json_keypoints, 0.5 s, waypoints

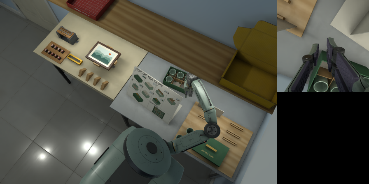R 704 99 135, -9 -5 -99, -56 83 1, 16. Base. Camera 39 -130 1763, 25 30 -92, 65 -76 -7
{"arm": {"points": [714.4, 105.2, 254.7, 714.1, 84.3, 135.1, 693.7, 114.0, 135.4]}, "base": [0.0, 0.0, 0.000]}

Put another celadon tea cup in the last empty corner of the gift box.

{"arm": {"points": [620.9, 3.3, 259.0, 618.4, -16.9, 139.3, 618.0, 19.1, 138.7]}, "base": [-0.2, 0.0, -0.001]}
